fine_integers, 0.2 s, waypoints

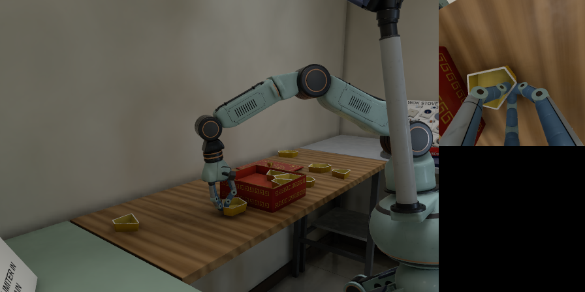R 343 473 31, -11 -12 -99, 70 69 -16, 0, tips 0 -10 146, 5 4 146, -6 4 146. Base. Camera -391 1294 447, 66 -73 -20, -74 -67 0
34326,47340,3111,-11866,-28379,2403,0,0,-963,14604,451,353,14597,-588,361,14567,0,0,0

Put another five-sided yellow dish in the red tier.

34325,47339,6611,-11863,-28379,2412,1941,0,1070,13372,-1922,-1142,12528,1781,-1013,12606,1,-2,0
